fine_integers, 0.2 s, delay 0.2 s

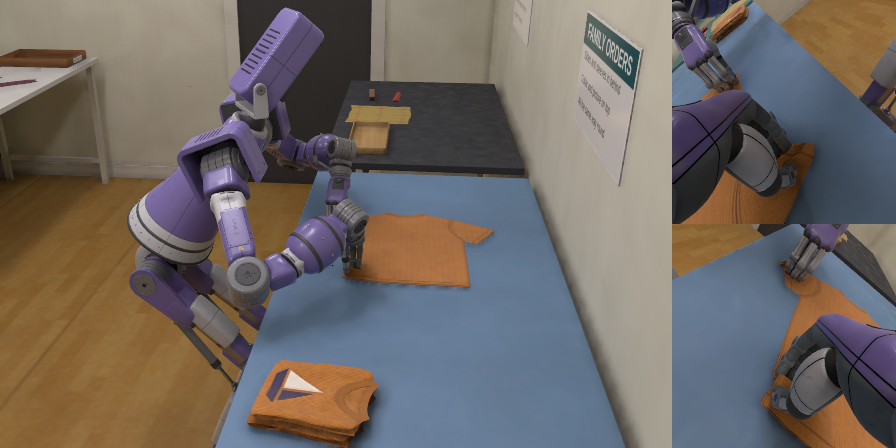R 379 -150 814, 0 0 -100, 0 100 0, 13, tips 16 38 121, 21 64 124, 4 68 124, -12 69 122. L 312 130 815, 0 0 -100, 0 100 0, 17, tips 16 -36 121, 21 -65 124, 4 -70 124, -12 -69 122. Base. Camera 529 -1819 1720, -10 90 -42, 99 11 0
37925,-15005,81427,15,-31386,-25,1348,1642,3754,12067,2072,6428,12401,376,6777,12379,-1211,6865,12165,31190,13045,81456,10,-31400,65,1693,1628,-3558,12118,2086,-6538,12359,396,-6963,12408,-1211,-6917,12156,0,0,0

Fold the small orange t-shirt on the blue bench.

37877,-14936,81143,7,-31370,17,1347,1556,3450,12265,2073,6196,12376,375,6509,12399,-1211,6223,12166,31137,13105,81217,4,-31402,32,1520,1522,-3423,12243,2085,-6381,12403,395,-6620,12470,-1211,-6308,12160,1,-2,-1
